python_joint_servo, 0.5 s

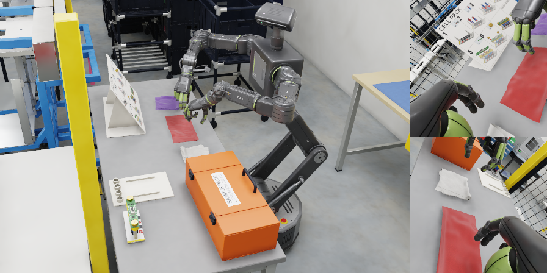R joints 85 43 -89 110 80 -49 8, 464 -47 112, 4 6 -100, 48 88 7, 60, tips 15 10 125, 24 84 126, 7 84 126, -10 40 66, -22 39 60. L joints 104 65 -101 121 75 -50 31, 467 193 163, 7 -5 -100, -85 53 -8, 44, tips 15 -17 124, 24 -77 125, 6 -76 125, -10 -40 66, -22 -39 59. Torso joints 419. Base. Camera 911 1927 1257, -23 -80 -55, -97 25 3
right.servo_j([1.483, 0.744, -1.547, 1.916, 1.403, -0.850, 0.134])
right.gripper.move(0.060)
right.move_thumb(0.015, 0.010, 0.125)
right.move_index(0.024, 0.084, 0.126)
right.move_middle(0.007, 0.084, 0.126)
right.move_ring(-0.010, 0.040, 0.066)
right.move_little(-0.022, 0.039, 0.060)
left.servo_j([1.809, 1.134, -1.769, 2.112, 1.316, -0.879, 0.544])
left.gripper.move(0.044)
left.move_thumb(0.015, -0.017, 0.124)
left.move_index(0.024, -0.077, 0.125)
left.move_middle(0.006, -0.076, 0.125)
left.move_ring(-0.010, -0.040, 0.066)
left.move_little(-0.022, -0.039, 0.059)
torso.move(0.419)
base.move(0.000, 0.000, 0.000)

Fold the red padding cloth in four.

right.servo_j([1.467, 0.595, -1.498, 1.669, 1.708, -0.957, -0.377])
right.gripper.move(0.062)
right.move_thumb(0.015, 0.008, 0.125)
right.move_index(0.024, 0.085, 0.126)
right.move_middle(0.007, 0.085, 0.126)
right.move_little(-0.022, 0.040, 0.060)
left.servo_j([1.843, 1.151, -1.759, 1.884, 1.695, -0.897, 0.000])
left.move_little(-0.021, -0.039, 0.059)
